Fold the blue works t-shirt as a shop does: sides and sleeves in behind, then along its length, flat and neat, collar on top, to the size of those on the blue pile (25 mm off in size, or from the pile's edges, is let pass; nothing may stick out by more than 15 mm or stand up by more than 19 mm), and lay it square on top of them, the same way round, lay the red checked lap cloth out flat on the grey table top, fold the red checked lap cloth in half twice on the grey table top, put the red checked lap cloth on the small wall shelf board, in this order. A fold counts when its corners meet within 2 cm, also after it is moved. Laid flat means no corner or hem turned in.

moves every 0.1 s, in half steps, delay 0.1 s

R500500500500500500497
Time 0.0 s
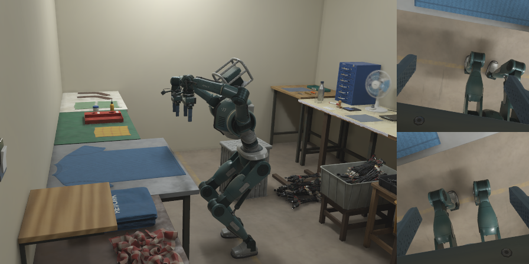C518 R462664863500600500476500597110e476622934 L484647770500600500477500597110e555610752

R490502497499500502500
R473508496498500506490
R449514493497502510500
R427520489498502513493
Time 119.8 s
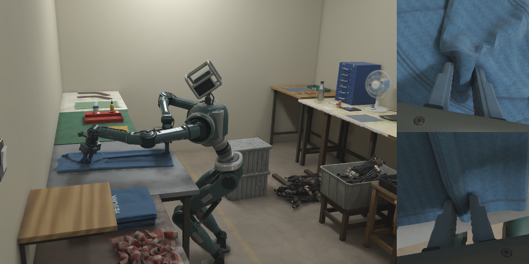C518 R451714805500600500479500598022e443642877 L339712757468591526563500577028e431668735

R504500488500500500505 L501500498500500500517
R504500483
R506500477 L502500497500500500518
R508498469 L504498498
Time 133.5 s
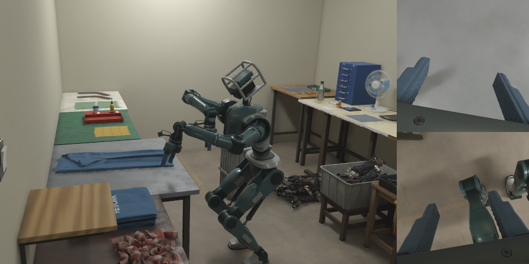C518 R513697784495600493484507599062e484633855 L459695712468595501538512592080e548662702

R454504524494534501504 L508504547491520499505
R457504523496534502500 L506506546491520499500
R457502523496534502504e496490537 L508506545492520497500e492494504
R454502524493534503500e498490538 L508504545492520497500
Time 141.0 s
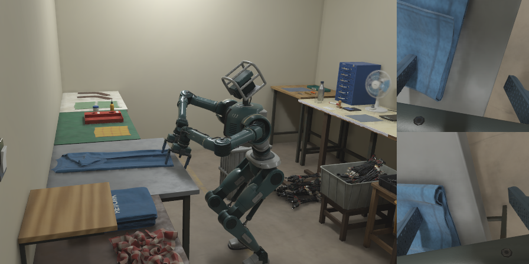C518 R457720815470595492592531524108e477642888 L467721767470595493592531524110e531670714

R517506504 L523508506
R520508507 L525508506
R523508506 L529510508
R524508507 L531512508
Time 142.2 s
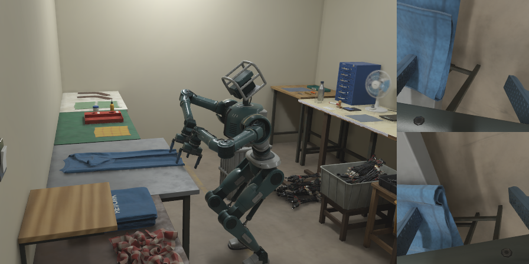C518 R469721818468594491591533524109e477640890 L483721772468594492591533524110e536672711

R511512505 L517514504
R509510504 L512514501
hold
hold
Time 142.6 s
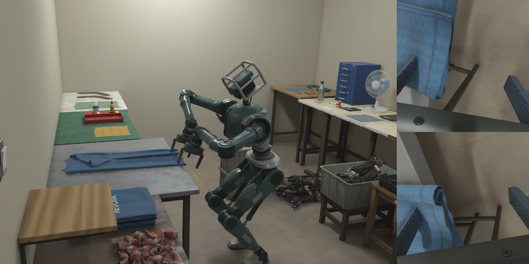C518 R471721818468594492591533524109e477640891 L485721772468594492591533524110e536672710

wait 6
R506510502 L509514501501498491500
R508510503503500492500 L510512503
R511508505503498490500 L512510504501498488500
R513506506503498490500 L514508505502498487500
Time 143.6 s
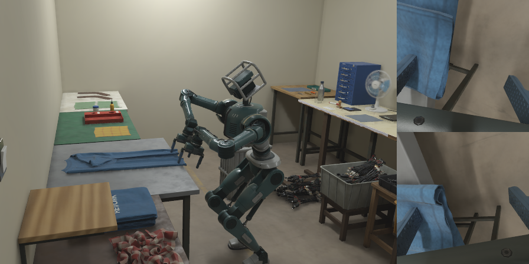C518 R471721818469595492592532524109e477640891 L485721773469595492591532525110e536672711

R511506505 L514506505
R509506504503498492500 L510508503501498491500
hold
L504508501
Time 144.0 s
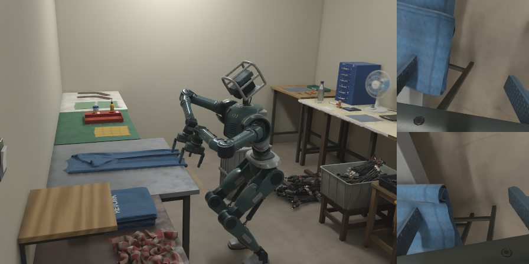C518 R473720819472596492592529526108e478640892 L487721773472596492592529526110e535672711

hold
hold
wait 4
R502504501500500500500 L503504500500500500500
R500500500499500509500 L501500498498502506500
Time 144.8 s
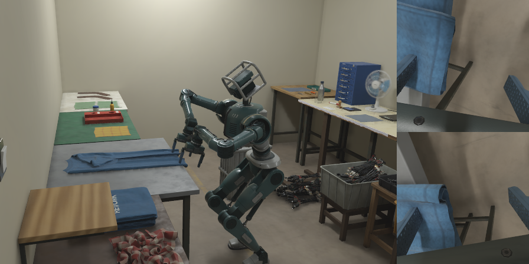C518 R473720819473596492592529526108e478640892 L487721773473596492592529526110e535672711

R496498499496500517500 L498496499497502515500
R493494500494500523500 L491492499495500524496
R490496497493500527500 L487494498493500527500
R486502495492500529496 L488500496492500529494
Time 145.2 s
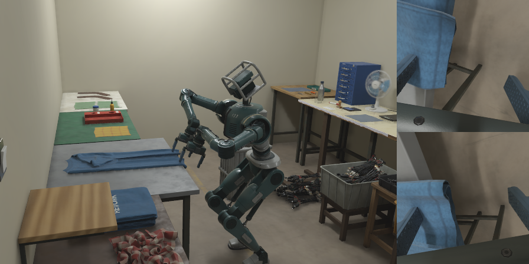C518 R472719819461592489588540525107e478639891 L486720773462592489588540525109e536672710

R485506494492500529500 L488504496492500529500
R485504497492500529496e496504482 L486504495492500529500
R485502497493500527500 L485502497492500529500
R486502495493500527496 L487502498493500527494
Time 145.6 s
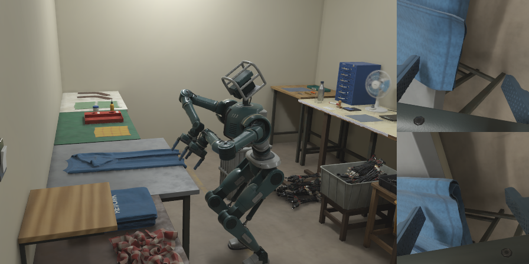C518 R469720818442580484577560522100e477640888 L483720772443581484578559521103e537674710

R488506496492500529500 L490504497495500528500
R491506499492500529496 L491504499494500530496
R496506499492500529500 L493504500492500529500
R496504499492500529496 L493504500492500529496
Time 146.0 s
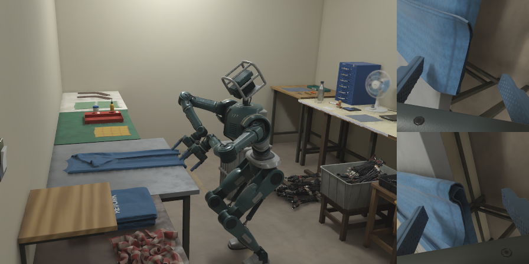C518 R466721817427565480563576518092e476644883 L481721771427566479563575518093e538678710

R494506498492500529500e495526465 L493504500492500529500e498518506
R494504498493500527493 L493504500493500527493
R490502497493500524500e499520467 L488502499494500525500
R483502496493500520495e503498461 L483500496495500521494
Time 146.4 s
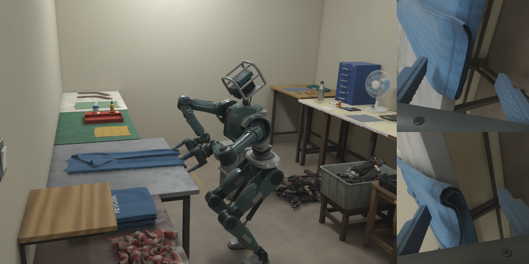C518 R465722817415547476545588513081e475650876 L479722771415548476546588513081e537683712

R477500494e506486475 L477500494
R477498494e503488495 L479498492
R487498498500502500500 L486496495
hold
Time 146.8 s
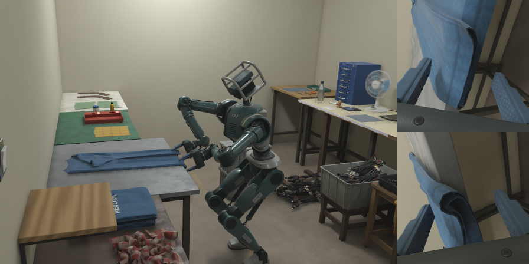C518 R461721816411538475537592510076e475649871 L475722770411539475538592510075e537683712

R500500500
hold
L500500500499500502500
hold
L500500500
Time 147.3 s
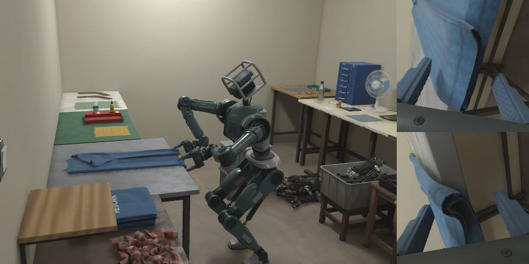C518 R460721816411538475537592510076e475649871 L475721770411539475537592510075e537683712

R498496499500500503500 L498498499
R498492499500498503495 L497492500500500503495
R498488499500498503500 L497486500499500504500
R498486499500500503493 L499484502499500504490
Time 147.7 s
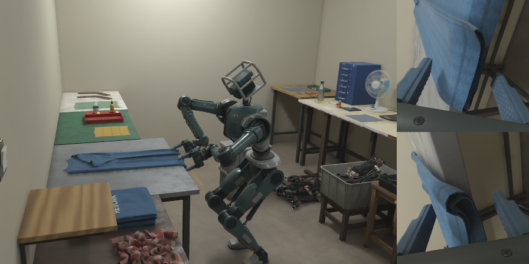C518 R460720816411537475536593510071e475648871 L474720770411537475536593510071e537683712

R501486498499500502500 L500486500
R504488501500500500496 L504488501499500502496
R508488503500500500500 L506488502
R509488501500500500495 L508490503500500500495
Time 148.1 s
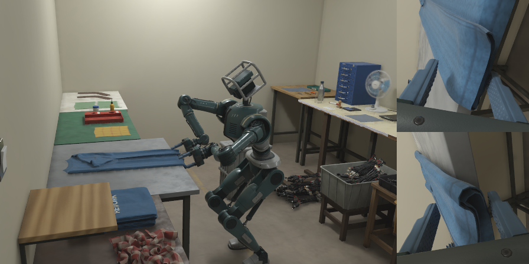C518 R460717816410536475535593510060e476646872 L475717770410536475534593509060e537682712

R509490501 L510490503
R509490504500500500496 L510490503500500500496
R511490505 L510490503
R510490503500500500495 L510492503500500500495
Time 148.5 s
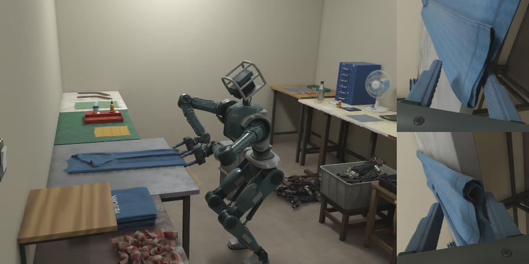C518 R462715816410536475535593510051e476645872 L477715771410536475534593509051e537682712

R509492501 L510490503
R504492501500500500496 L504490501500500500496
R497492500 L497494498
R492496497 L492498497e497488498
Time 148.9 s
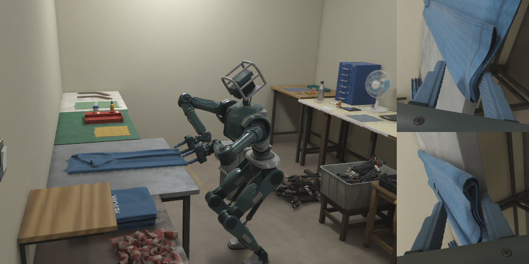C518 R464713817410536475535593510042e476644873 L478713771410536475534593509042e537681712

R488498496 L488498496
R488500496 L487498498
R490500497 L491500499
R494500498500500500497 L496502499500500500497
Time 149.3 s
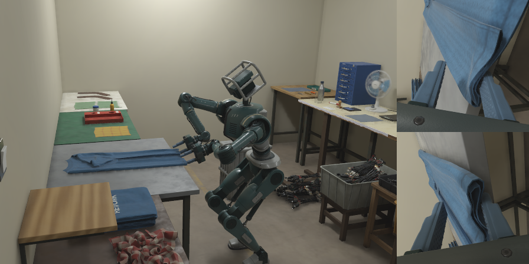C518 R462713816410536475535593510042e476643873 L476713770410536475534593510042e537680712

hold
hold
L500500500
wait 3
R502504501500500500490 L502504501500500500490
R504508501500500500480 L504508501500500500480
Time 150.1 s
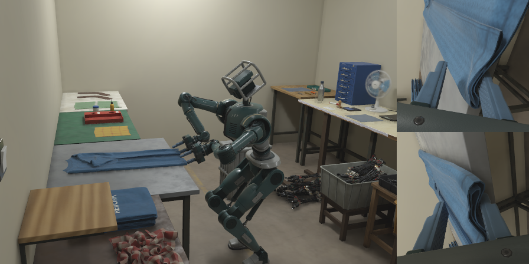C518 R461713816410536475535593510039e476643874 L475713770410536475534593510039e537680712

R504510501 L504508501
R504510501500500500483 L503508500500500500482
R503510502 L504510501
R503508502500500500495 L504510501500500500494
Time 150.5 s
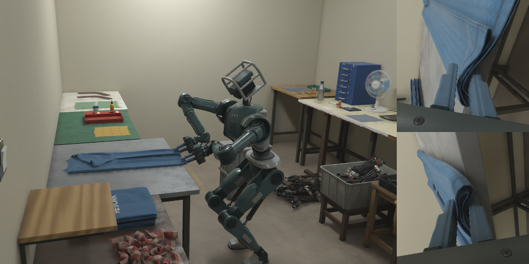C518 R462714816410536475535593510011e476645873 L476714770410536475534593510011e537681712

R504506501500500500495 L502506501500500500495
R503504500 L502504501
hold
hold
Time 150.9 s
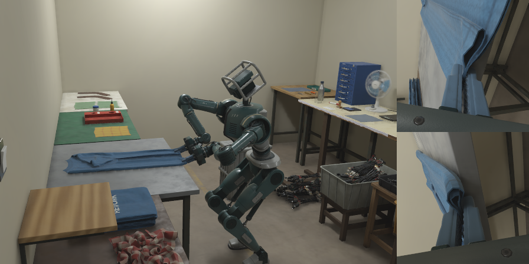C518 R463716816410536475535593510005e476646872 L477716771410536475534593509004e537682712

hold
R504494501501500498500 L503492500501500498500
R508484503501500496500e504480508 L506482502502500494500
R510472503501500491500e508466513 L510470503503500492500
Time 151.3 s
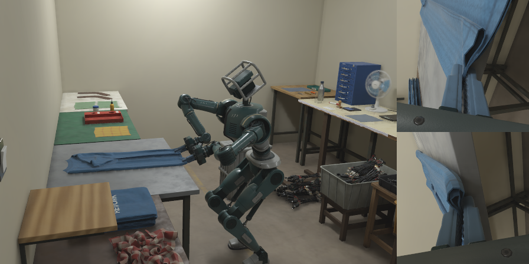C518 R463715816411537475535593511005e476646872 L477715771410537475535593510004e537682712

R512464504503500490500 L513462502504500488500
R512458504505500486500 L513458502503500485500
R512456504504500483500 L513458502503500485500
R512456504504500483500 L512456504504500483500
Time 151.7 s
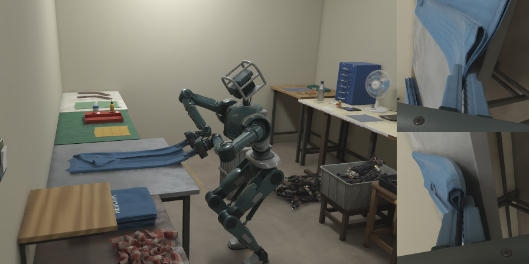C518 R466706817415547476545588513005e478635879 L481705771415547476545588513004e537675710

R514458505504500483500 L512456504504500483500
R514458505504500483500 L515458503503500485500e495464497
R512456504505500486500 L515458503503500485500e493460503
R513456502505500486500 L515458503504500483500
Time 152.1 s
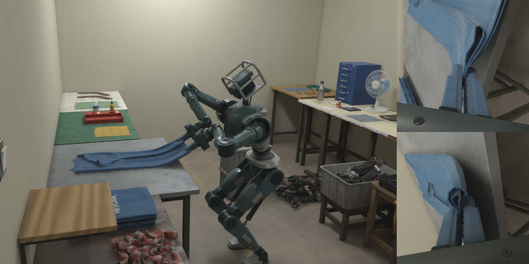C518 R469697818421557477554582515005e481629886 L483697772420556478554583515004e536670710

R515458503503500485500 L515458503504500483500
R514458505503502485500 L515458503503498485500
R514456505504502483500e523470526 L514458505503498485500e498456503
R515456503506500485500e524470525 L515458503503500485500e504442501
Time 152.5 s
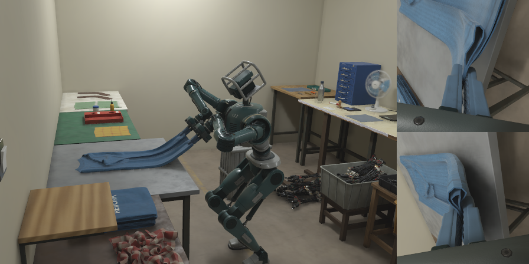C518 R472688819427566480563575517005e486622893 L486688773428566480563575518004e535662711

R517456504505500486500e521478525 L517458504504500483500e508438499
R515458506503500485500e518484523 L515458503504500483500e512440501
R515458506503500485500 L515458503503500485500e514442500
R517456504505500486500 L518458503503500485500e516446502
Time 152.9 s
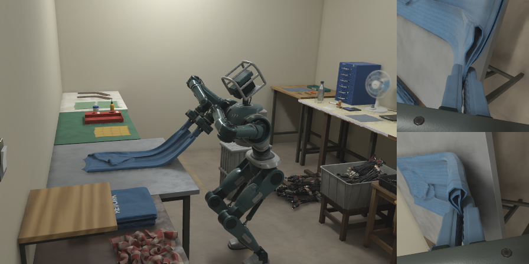C518 R475678820436574482571567520005e491617898 L490678774436574482572567520004e536649711

R518456503505500486500 L519458504503500485500e514454505
R518456503503500485500 L518456506503500485500e514456505
R518458506503500485500 L517458504503500485500e515456506
R517458507505500486500 L517458504505500486500e515462506
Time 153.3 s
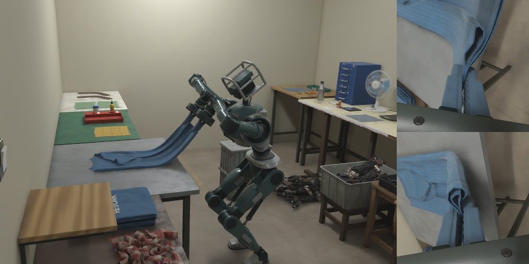C518 R479669821444581484578558522005e494614901 L494668775444581485578558522004e540639712

R517456504505500486500 L519458504505500486500e517462507
R518456503505500486500 L519456504502500487500e517460510
R518458506505500486500 L518456506502498487500e512464511
R520458507505500486500 L518458506503498485500e515464510
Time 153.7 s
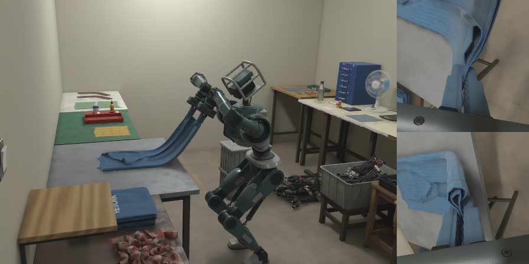C518 R483659822453587486584549524005e496612903 L498659776453587487584549523004e543630713

R520456507503502485500 L519458504503500485500e522460511
R521458505505502486500 L521458505503500485500e524460512
R519460504504500488500 L521460505505500486500e522464513
R515468503503500490500 L515468503503500490500e515474510
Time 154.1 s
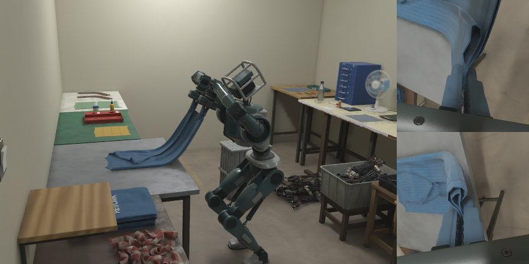C518 R488650823462592490589539525005e498610902 L502650777463592490589539525004e547622716

R510478503501500491500 L510478503501500491500
R506488502 L506488502
R502496501501500498500
L500500500
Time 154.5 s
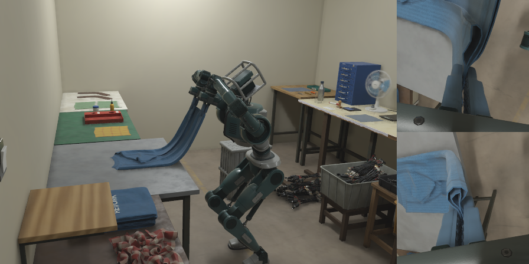C518 R490646824467594490590534525005e499609901 L504645778467594491591534525004e549618718

hold
hold
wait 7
B503500500
B513499500
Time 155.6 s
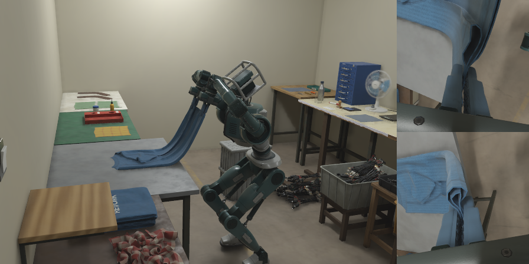C518 R490646824467594491590534525005e499609901 L504645778467594491591534525004e549618718

B527499500
B541499500
B551498500
B557498500
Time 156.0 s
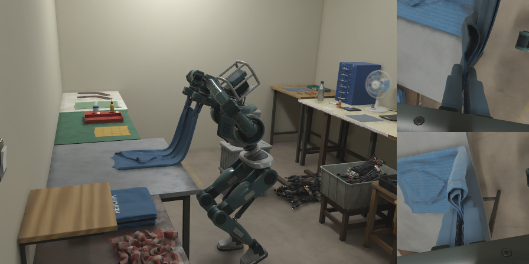C518 R477646820467594491590534525005e489609899 L491645775467594491590534525004e539618715

B558498501
B556498501
B550498500
B540499500
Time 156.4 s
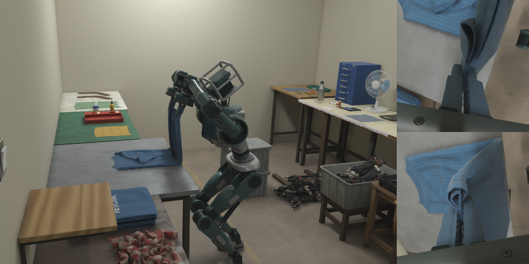C518 R453646814467594491590534526005e465609892 L467646768467594491591534525004e515618709

B526499500
B512499500
hold
hold
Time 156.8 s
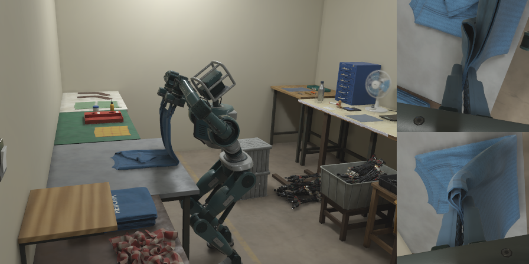C518 R443646811467594491591534526005e452609889 L457646766467594491591534525004e502618706

hold
hold
hold
hold
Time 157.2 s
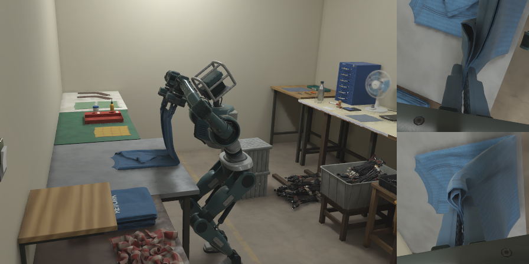C518 R444646811467594491590534526005e453609889 L458645766467594491591534525004e503618706

hold
hold
hold
hold
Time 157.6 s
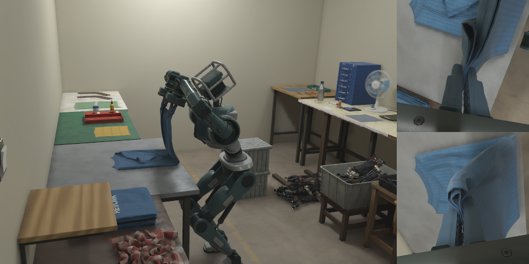C518 R443646811467594491590534526005e453609889 L458645766467594491591534525004e503618706

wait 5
R494506498501500496500 L494504498501500496500
R485512497502500494500 L483510496502500494500
R475520494503500490500 L472520495503500490500
R469524492505500486500 L466524493503500485500
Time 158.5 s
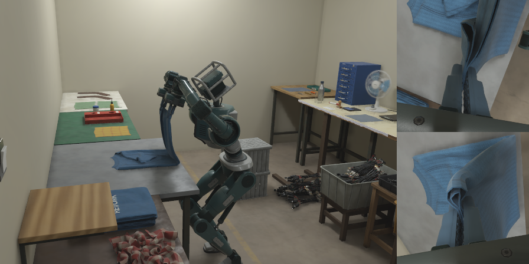C518 R442647811469595491591532526005e452610889 L456647765469595492591532526004e502619706

R464528492504500483500 L463526491504500483500
R464530492504502483500 L463526491503500485500
R467530491504502488500 L464528492504500488500
R469530492504500491500 L466530493503500490500
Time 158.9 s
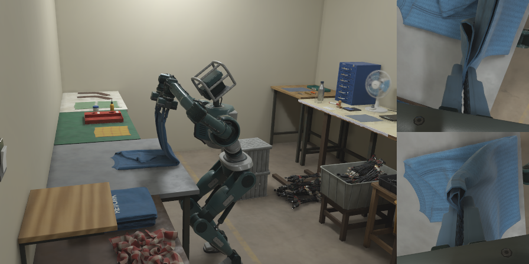C518 R435653809481598495594520526005e446614885 L448652763481598494594520526004e496623707

R469532492501500491500 L466532493503500490500
R467532491501500491500 L466532493503500490500
R467532491503500490500 L465532490503502492500
R469532492504500491500 L465532490503502492500e484514506
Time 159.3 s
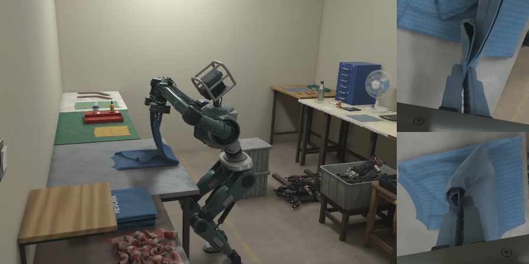C518 R428660808488599496596513526005e442618882 L441659762489599497596512527004e491627708

R469532492503500492500 L467532491503500490500
R469530492501500491500 L466532493501500491500
R466532493501500491500 L466532493502500494500
R467532494502500494500 L467532491502500494500
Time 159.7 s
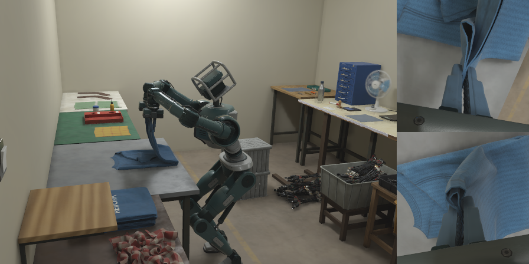C518 R420668806496600499596504526005e438624878 L432667760496600499596504526004e485632710

R469532492502500494500e490514483 L467534491502500494500
R469532492502502494500 L466534493502500494500
R469534492502502494500 L466532493502500494500
R469532492502500494500 L466532493502500494500
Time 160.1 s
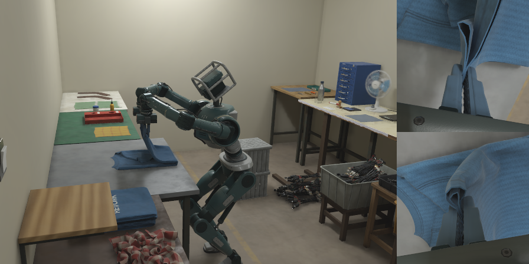C518 R413674804501600500597499526005e436627875 L426673758500600500597500526004e482635712

R469532492501500496500 L467534491502500494500
R470532491500500497500 L467534491501500496500
R467534491 L466534493
R469536492 L466534493
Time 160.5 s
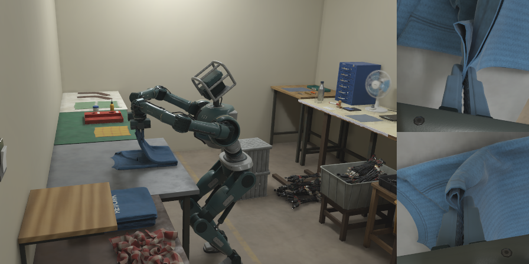C518 R407681802504600501597496526005e433632870 L418681756505600501596495526004e477640716

R469536492 L467534491e487512515
R469536492 L469536492e486512517
R469534492 L467534494500502500500
R471534492 L466536493
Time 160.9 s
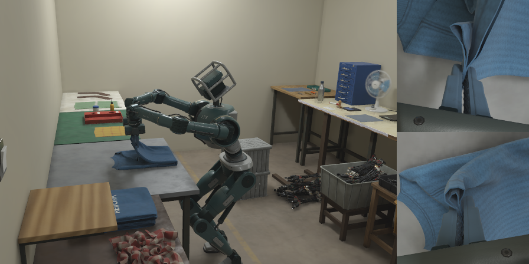C518 R400689801504600501597495526005e431637866 L411689754505600501596495526004e474643719

R470536494 L467536491499500502500
R469538492500502503500 L467538491499500504500
R471538492499500504500 L469538492499500504500
R470538494498500506500 L469538492498500506500
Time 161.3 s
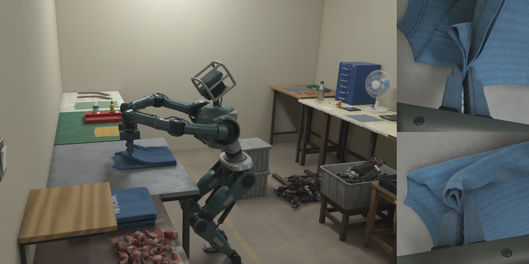C518 R393697799504600501597496525005e430642862 L404697752504600501597496526004e470648723

R470538494497500508500 L470538494498500506500
R473536493497500508500 L470538494500502507500
R480530493498500506500 L476532495500502507500
R485520497499500504500 L485520497498500506500
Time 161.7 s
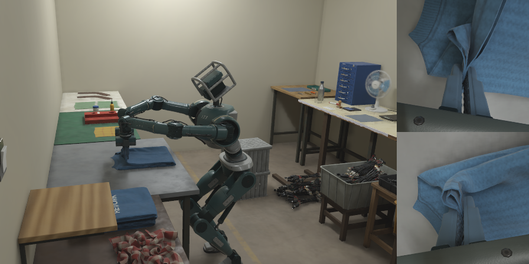C518 R387705798499600500597501525005e429646859 L397705751500600500597500525004e468652726

R493510500 L494510498
R498504499
hold
hold
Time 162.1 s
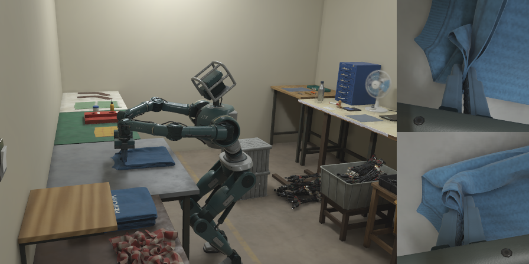C518 R385708797497600499597503525005e429648859 L395708750497600499597503525004e468654726

hold
hold
hold
L502500501
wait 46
R497502500502500494500 L497504498502500494500
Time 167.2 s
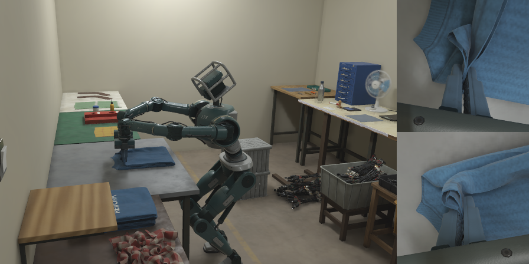C518 R385708797497600499597503525005e429648858 L395708750497600499597503525004e468654726

R494504498503502490510 L494506498503500490510
R488508496504502488503 L490510497502500487504
R488508496504500488511 L488510496502500487510
R486504495501500496500 L485506497501500496500
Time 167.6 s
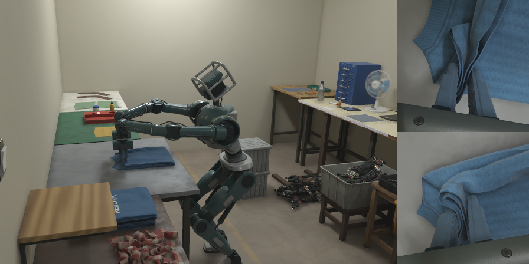C518 R383709797503600501597496525014e429650853 L394709750504600501597496525014e465656732

R483500496498500506519 L482500497498500506523
R479498495497500515500 L481496496498500513500
R475496494496500519507 L476496493497500518507
R471496492494500518500 L471498492494500518500
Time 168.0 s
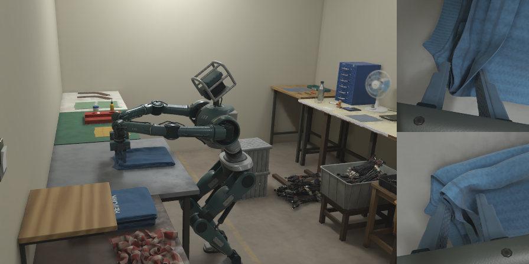C518 R380709796501600500597499525033e430652850 L391710749502600501597498525033e463656737

R469498492496500517500 L467498491494500518500e501492498
R465498490496500517500 L464498492496500517500
R465498490496500517500 L465496490497500518500
R470492491497500515500 L470494494497500515500
